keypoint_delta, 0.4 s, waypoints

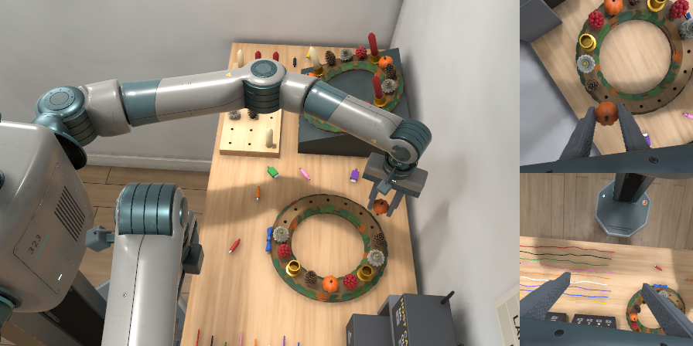R -130 714 260, 0 100 0, 14 0 99, 128. L 295 957 564, 0 100 0, -90 0 43, 37. Base. Camera 1091, 0 82 57, 100 1 0

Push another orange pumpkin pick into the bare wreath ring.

R500500500 L500530500504501497494501502 B500500500
